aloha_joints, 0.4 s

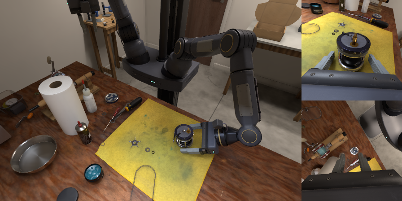R joints -36 15 -7 77 -16 98 -31, 407 -114 322, 0 0 -100, -86 50 0, 36. L joints 46 47 -4 70 41 86 50, 474 414 25, 28 -84 -47, -93 -36 8, 94. Torso joints 529. Base. Camera 863 514 594, -60 -41 -69, -56 83 0
[0.802, 0.815, -0.068, 1.223, 0.719, 1.508, 0.866, 0.85, -0.624, 0.269, -0.114, 1.340, -0.274, 1.703, -0.545, 0.32, 0.529, 0.000, 0.000, 0.000]

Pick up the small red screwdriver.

[0.844, 0.806, -0.078, 1.125, 0.705, 1.620, 0.898, 0.85, -0.624, 0.268, -0.114, 1.340, -0.275, 1.703, -0.545, 0.32, 0.529, 0.000, 0.000, 0.000]
